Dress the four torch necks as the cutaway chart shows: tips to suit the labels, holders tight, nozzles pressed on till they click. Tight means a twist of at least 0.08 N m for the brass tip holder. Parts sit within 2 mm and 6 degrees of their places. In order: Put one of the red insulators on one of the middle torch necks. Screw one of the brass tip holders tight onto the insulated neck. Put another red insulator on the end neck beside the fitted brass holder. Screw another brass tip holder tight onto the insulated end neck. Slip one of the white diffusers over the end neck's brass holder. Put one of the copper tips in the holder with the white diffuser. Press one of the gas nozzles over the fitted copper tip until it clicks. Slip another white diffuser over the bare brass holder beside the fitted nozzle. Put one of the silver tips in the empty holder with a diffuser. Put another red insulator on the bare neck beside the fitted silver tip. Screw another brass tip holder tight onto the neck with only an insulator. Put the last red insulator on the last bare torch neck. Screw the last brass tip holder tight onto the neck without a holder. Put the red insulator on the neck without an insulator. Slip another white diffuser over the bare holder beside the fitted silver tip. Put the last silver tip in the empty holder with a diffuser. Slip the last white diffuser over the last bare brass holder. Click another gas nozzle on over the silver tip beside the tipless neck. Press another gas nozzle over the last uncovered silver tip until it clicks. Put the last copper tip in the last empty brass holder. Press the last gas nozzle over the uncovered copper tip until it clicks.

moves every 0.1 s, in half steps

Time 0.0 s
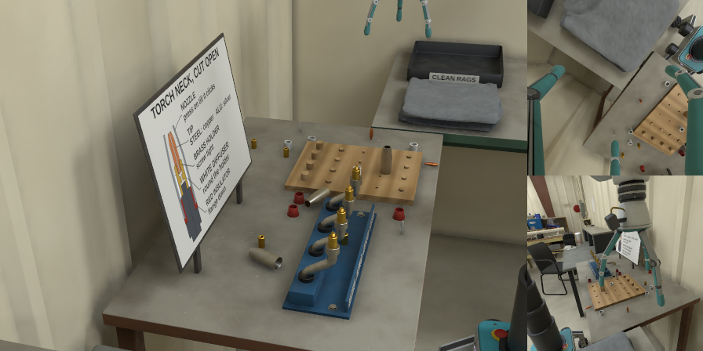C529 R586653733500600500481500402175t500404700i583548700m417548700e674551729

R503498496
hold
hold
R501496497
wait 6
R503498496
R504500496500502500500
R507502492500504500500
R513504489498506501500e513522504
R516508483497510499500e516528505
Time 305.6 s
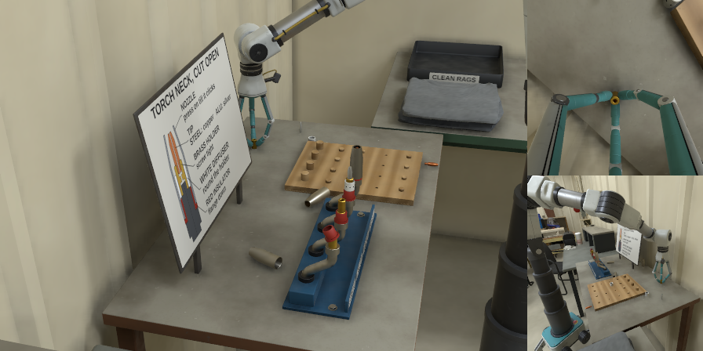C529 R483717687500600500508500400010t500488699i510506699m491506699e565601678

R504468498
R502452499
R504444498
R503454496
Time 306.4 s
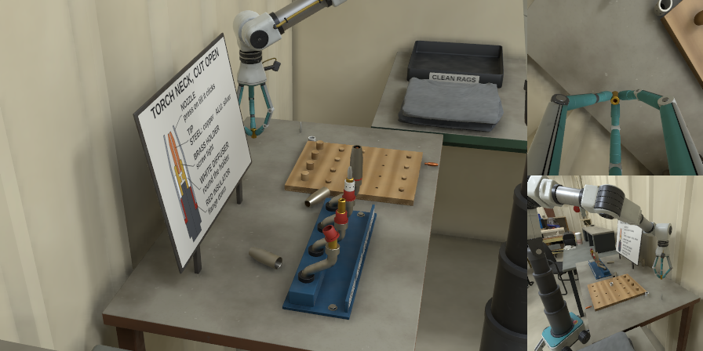C529 R483709686500600500508500400010t500489699i510506699m491506699e567597681

R508482476500488500500
R515470450500476500500
R525460416500460500500
R534456389500446500500
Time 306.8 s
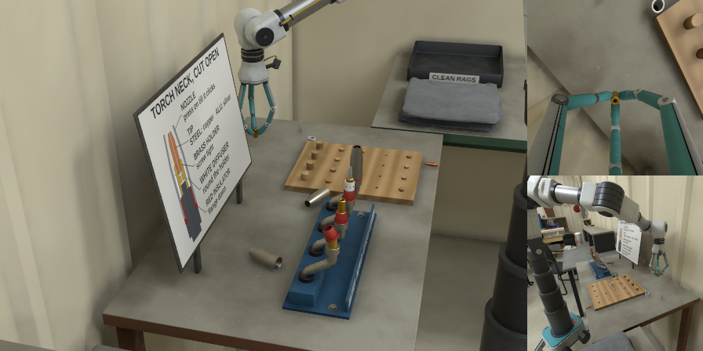C529 R484705679500600500521500402010t500489699i510506699m491506699e569595683

R540456370500438500500
R540456361500432500500
R540456357500430500500t500507498i491494496
R542456356499430498500
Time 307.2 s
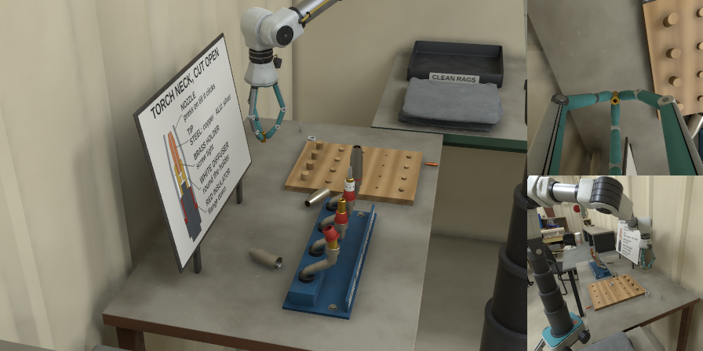C529 R490699657500600501555501416010t500488699i510506699m491506699e572592685

R542456356497430499500e492492497
R543458358497428499500
R543458358497428499500
R542458356500428500500
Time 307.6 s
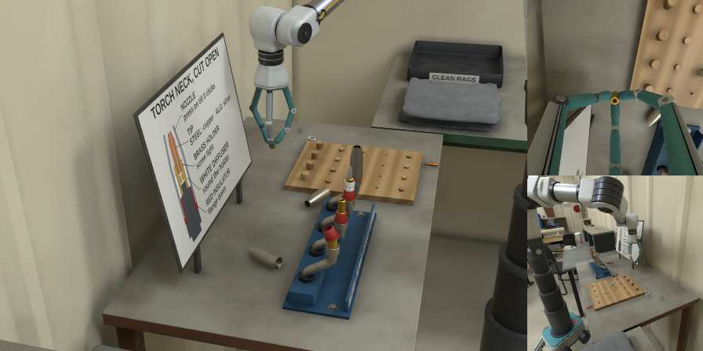C529 R496692635500600500582500443010t500488699i510506699m491506699e570591684

R542456356500430500500
R541456354500430500500
R540456357499430498500
R542456356499430498500
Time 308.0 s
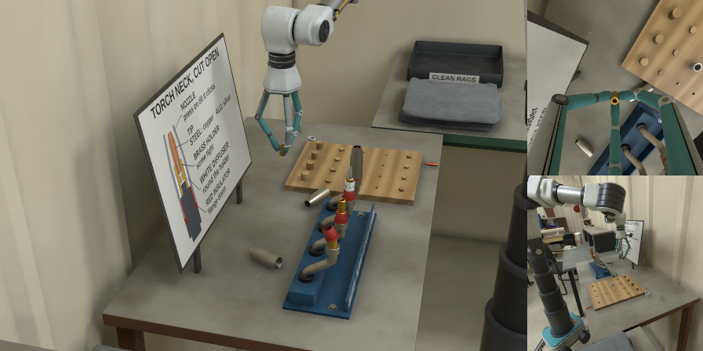C529 R502686612500600500598500478010t500488699i510506699m491506699e564595680

R540456357500428500500
R540456357500428500500e442520446
R542462356500428500500e435516437
R539464355500430500500e432518427
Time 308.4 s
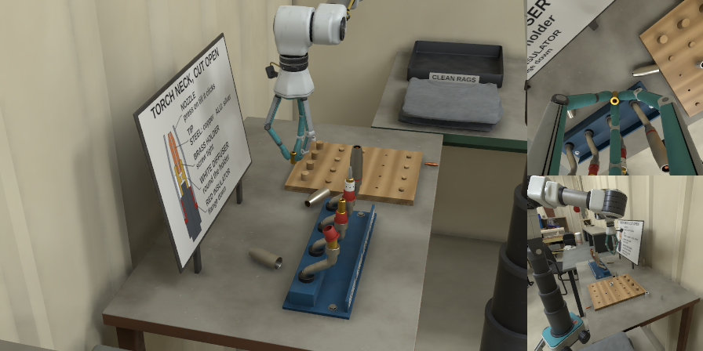C529 R508680590500600500598500517010t500488699i510506699m491506699e555598671

R538472353500430500500e429520417
R535476351498430501500i492494496m509493496
R535482351497430499500
R534486349500430500500
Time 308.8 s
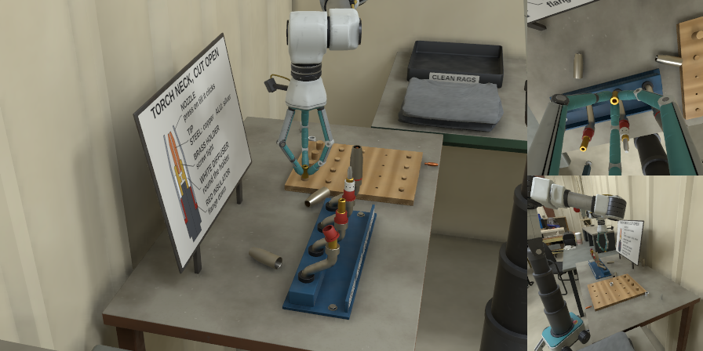C529 R513677567500600499585500553010t500488699i510506699m491505699e543602656

R534490349500430500500
R533492347500428500500
R531494348498428501500
R532494350498430501500
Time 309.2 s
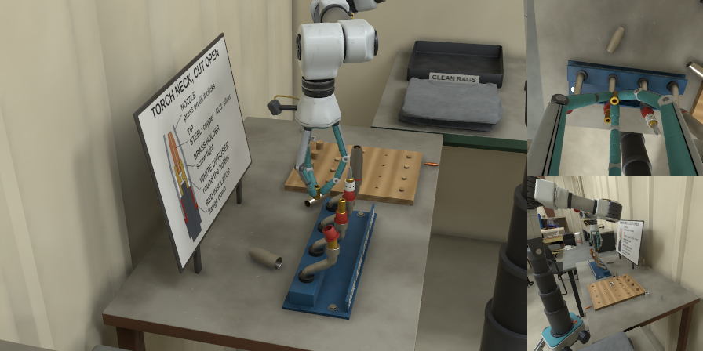C529 R518676543500600500558500581010t500488699i510506699m491505699e533605636

R531498357498432501500
R530500368499438503500
R529504392499454503500
R527508419498472501500
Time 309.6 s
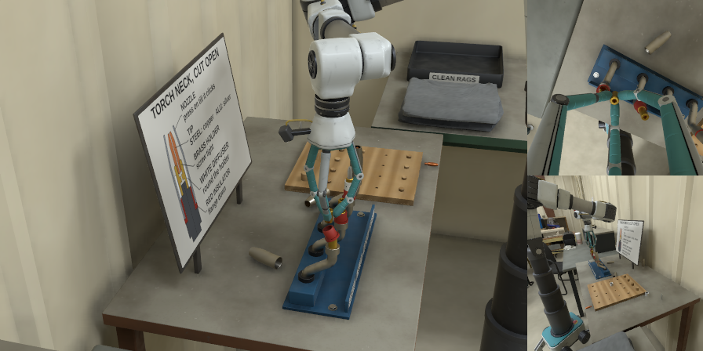C529 R522676523500600500530500595010t500488699i510506699m491505699e528606616

R518506451498486501500
hold
hold
Rt500509497i491492497m510491496
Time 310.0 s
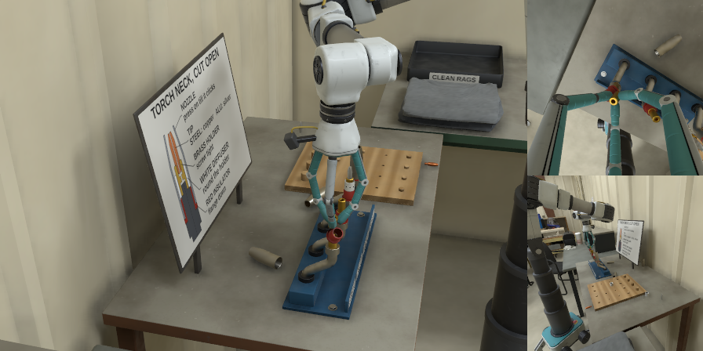C529 R523677519499600499526501596010t500489699i510506698m491506699e527606611

Ri489491496m512490495
Rt500511496i488491495m513490494
R505502497497500499500i487491496
R504504498488500495500
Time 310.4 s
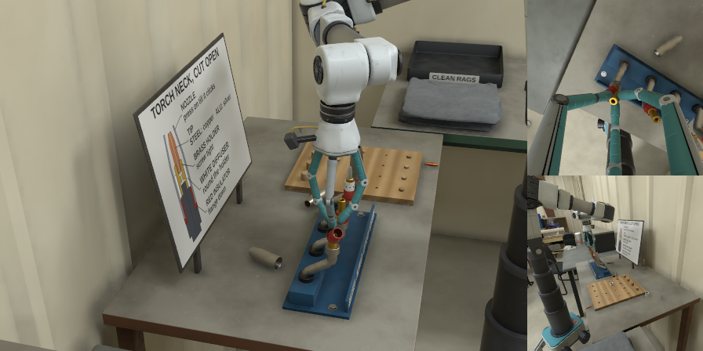C529 R523677519499600499526501596010t500489699i510506698m491505699e527606611

R503504501478502487500
R500506504469502482500
R500506504463502480500
R500508504461500479500
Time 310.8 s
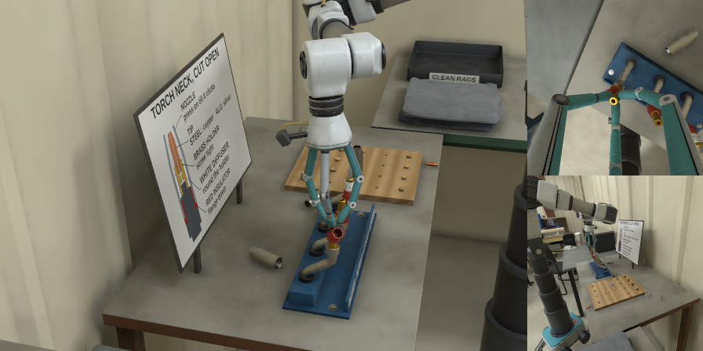C529 R523677520507598484527514595010t500489699i511506698m492506699e529609620

R501508502463500480500
R503506501472500485500i485493495m511489495
hold
Rt500507498i489495496m507492497
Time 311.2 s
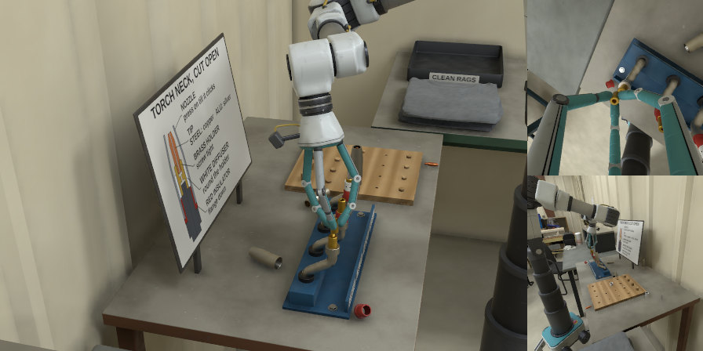C529 R523678519515594470529525593010t500489699i510506699m490505699e533612629

Ri491494497
Rm509493497
R502498499m510494496
hold
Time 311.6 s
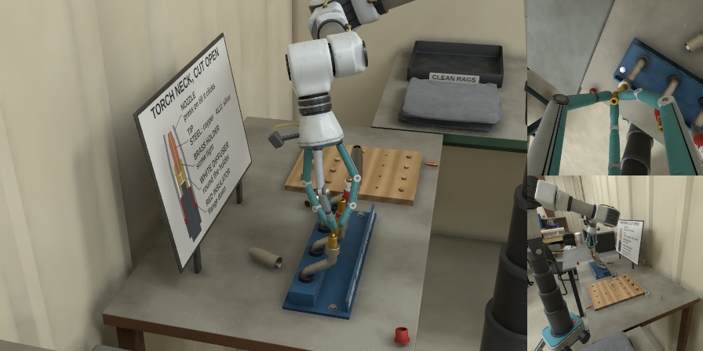C529 R523678519515594469529525592010t500488699i510506699m490505700e533612630

hold
hold
R502500499
hold
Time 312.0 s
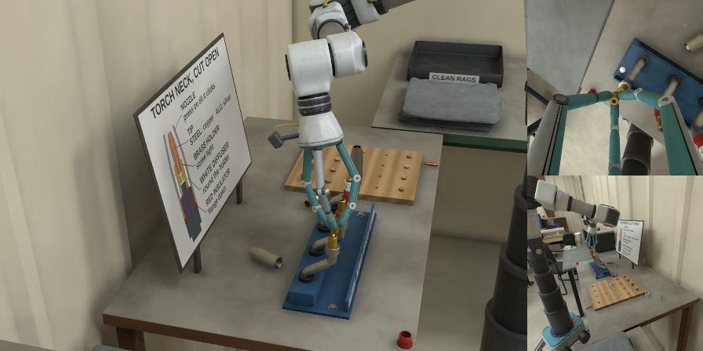C529 R523678519515594469529525592010t500488699i510506699m490505700e534612630

hold
R502500499504500503500
R502502499506500504500i492493496m510495496
R502504499507500505500
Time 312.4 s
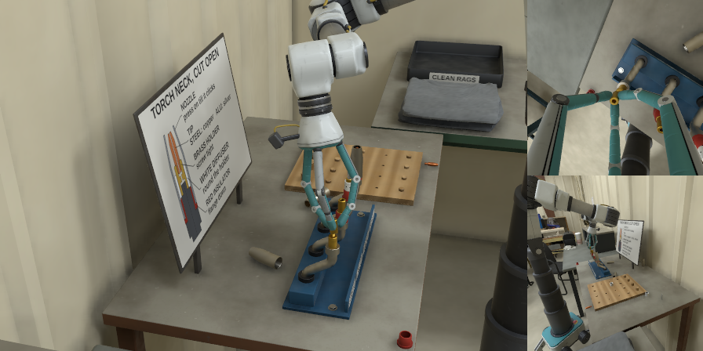C529 R523678519514595471529524593010t500488699i510506699m491505700e533612630

R502506499
R502506499
R503508501
Rt500509497i490494496m511494496
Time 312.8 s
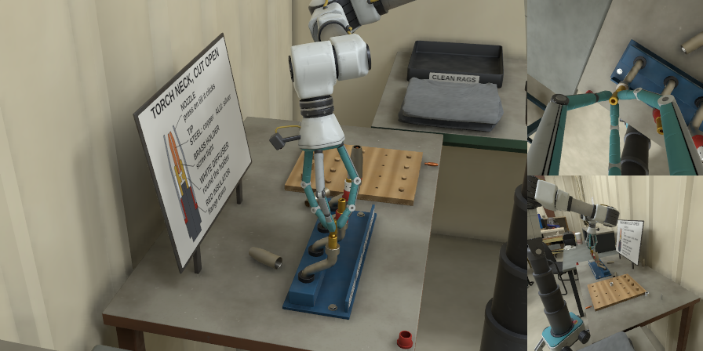C529 R523679519513595472528523593010t500488699i510505699m490504699e533612629

R502498499t500511496i489493495m513494495
Ri489494496
hold
Rt500510497i489493496
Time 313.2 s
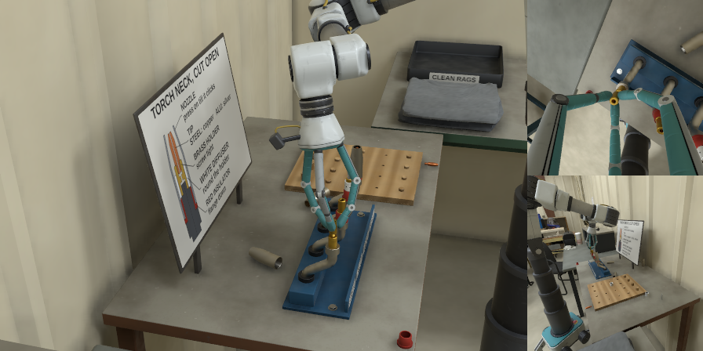C529 R523679519513595472528523593010t500488699i510506699m491505699e533612629

hold
hold
Rt500508498i491494497m509494497
R504500500
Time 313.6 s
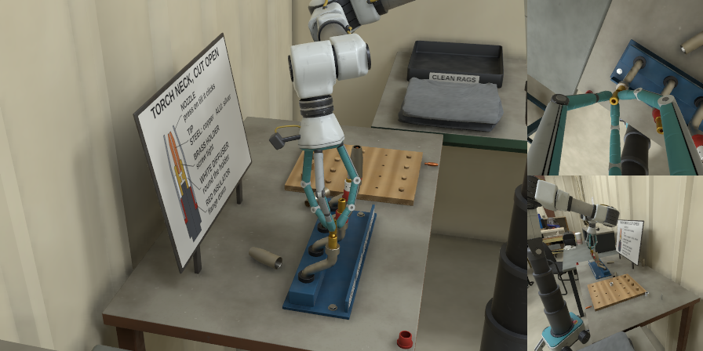C529 R523679519513595472528523593010t500488699i510506699m491505699e533612629

hold
hold
R504500500t500509497i490494496m511494496
Rt500511496i488493495m512493495
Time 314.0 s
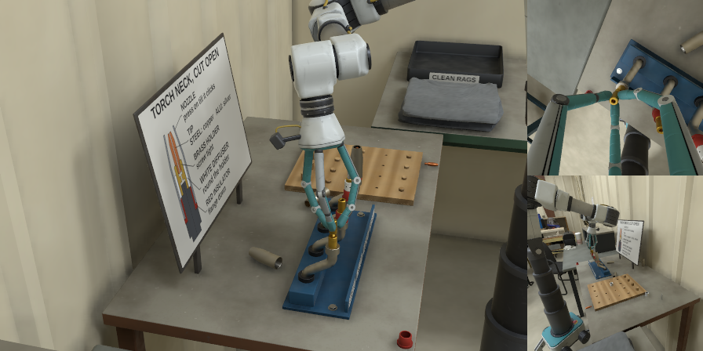C529 R523679519513595472528523593010t500488699i510505699m491505700e533612629

Rt500512496i487492495m513492495
R504502498
R502504499t500511496
R502506499
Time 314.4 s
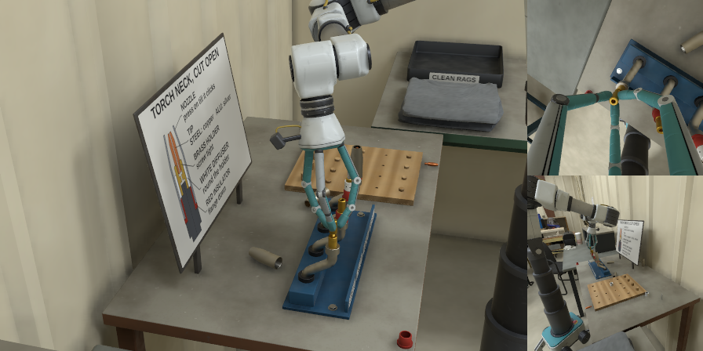C529 R523679519513595472528523593010t500488699i510505699m491505700e533612629

hold
R502498499
hold
R504498498
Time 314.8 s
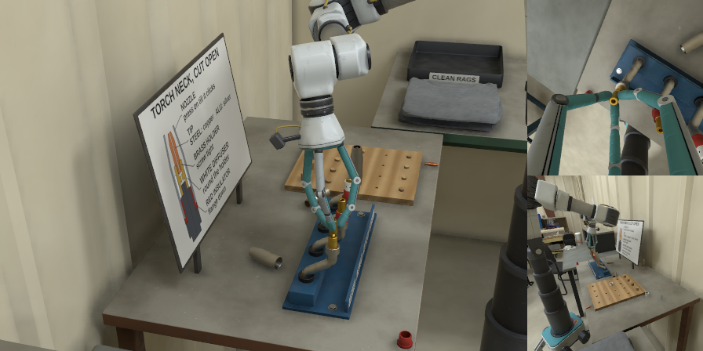C529 R523679520513595472528523593010t500488699i510505699m491505700e533612629

hold
hold
hold
hold
R502500499
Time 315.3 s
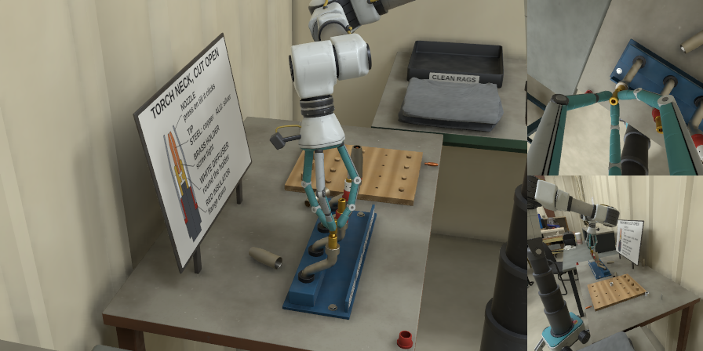C529 R523679520513595472528523593010t500488699i510505699m491505700e533612629

R501500502
hold
R499500503
Rt500509497i489494495m511493495
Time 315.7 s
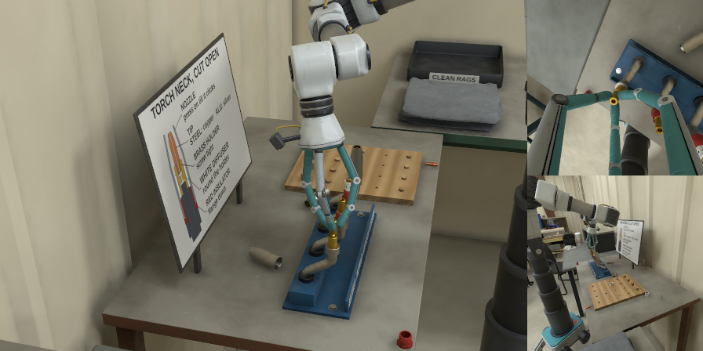C529 R523679520513595472528523593009t500488699i510505699m491505700e533612629

Rt500508498i491495496m510494496
R502500499i492495497m510495496
hold
R502502499
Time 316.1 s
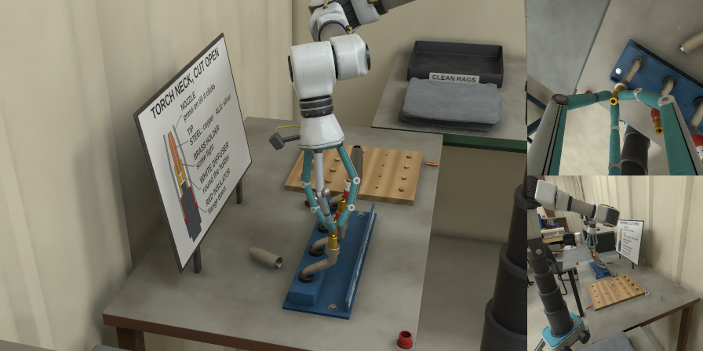C529 R523679520513595472528523593010t500488699i510505699m490505700e533612629

R504502498t500510497i491494496m511494496
R504502498
Ri490494496
Rt500511496i488493495m513493494
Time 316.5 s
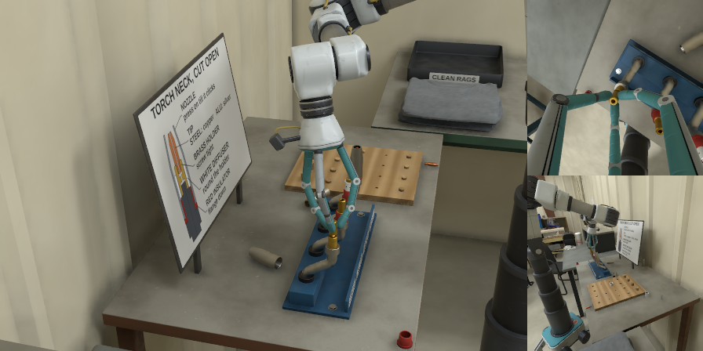C529 R523679520513595472528523593010t500488699i510505699m490505700e533612629

Rt500512496m514492494
hold
hold
R504502500500516500500
R504502500500532500500
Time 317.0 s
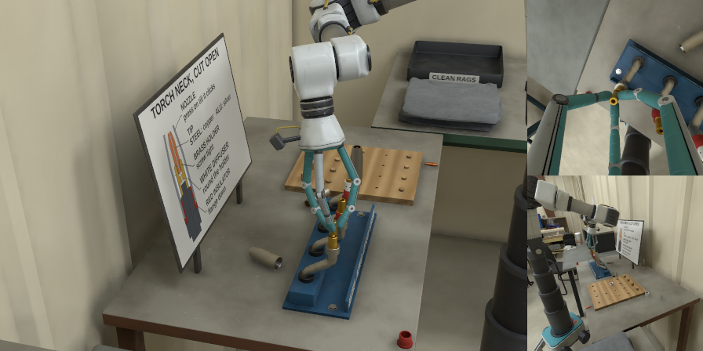C529 R523680520512595472532523592009t500488699i510505699m491505699e533612630

R507502501500544500500
R507500501500550500500
R507500501500552500500
R507500501500554500500
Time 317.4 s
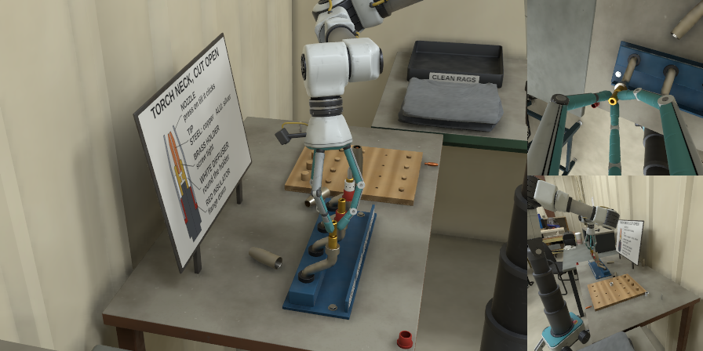C529 R523680520504595470554523581009t500488699i509505698m491505699e535615632

R507500501500554500500
R509500500500554500500
R509500500500554500500
R508500498500552500500
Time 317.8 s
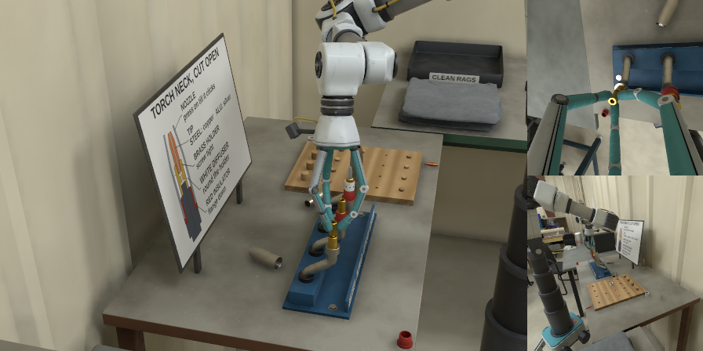C529 R523680520496595470575523562009t500488700i509505698m491505699e537618632

R506500499500546500500
R506500499501536502500
R504500500501524502500
R504500500
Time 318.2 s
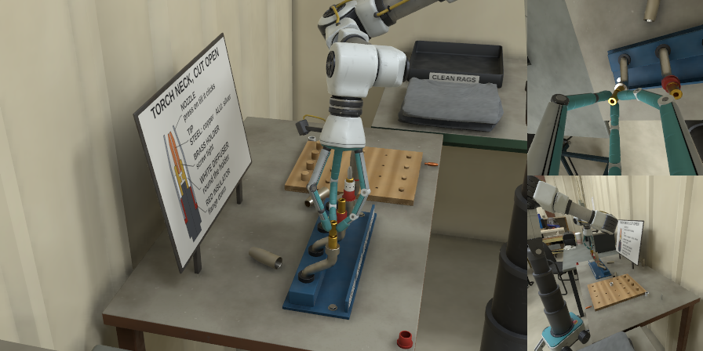C529 R523680520490595471585524547009t500488700i509505698m491505699e539621631

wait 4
R503498501
R503494501i490494496
hold
hold
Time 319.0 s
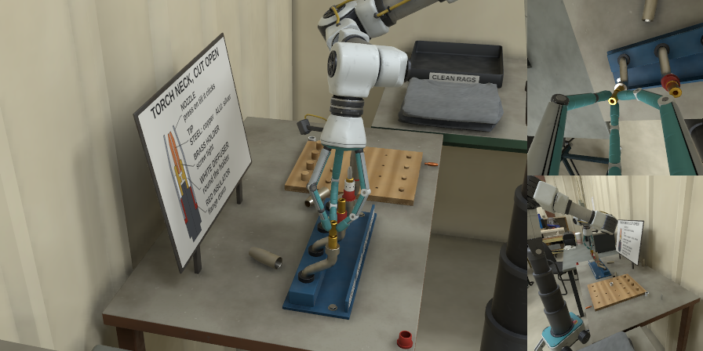C529 R523680520489595471586523546010t500487700i509505698m491505699e539621631

hold
R503498501t500507498i495497499m507496498
R503502501t500501500i499500500m500500501
Rt500499500i501500500m499500500
Rt500498499i501501499m499501499
Ri502501500m499501499
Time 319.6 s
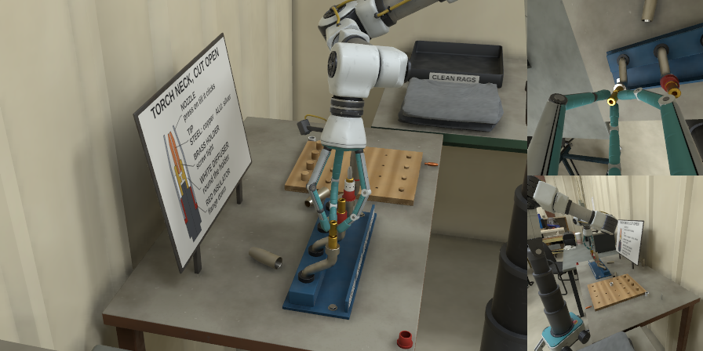C529 R524680520489595471586524546014t500484700i510505698m488506700e539622631

Rt500498500i503502500m499502500
Rt500494500i506504501m494504500
Rt500495500
hold
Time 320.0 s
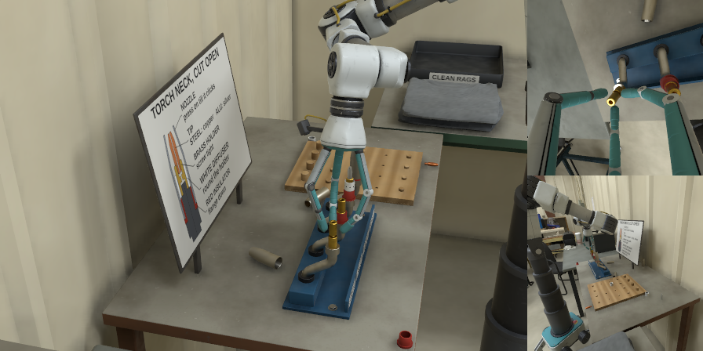C529 R524680520489595471586524546027t500479699i516509699m483509700e539622631

R503498496502496499500t500503500i499499501m502499500
R500496496508476498500t500503499i496498499m506497498
R498496492517454498500t500507498i491495497m511494497
R497496490525436496500t500500501i499500500m501500500
